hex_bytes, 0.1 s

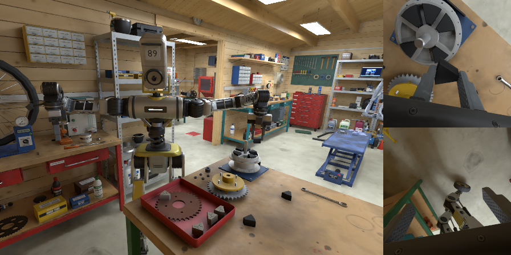R -617 288 890, 0 100 -1, -58 0 82, 110. L 342 299 964, 1 100 0, 93 -1 -36, 35. Base. Camera 500, 1 26 97, 100 -3 0

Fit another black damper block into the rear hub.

8008008008008008000088606C57F580A81381BFE3800800800
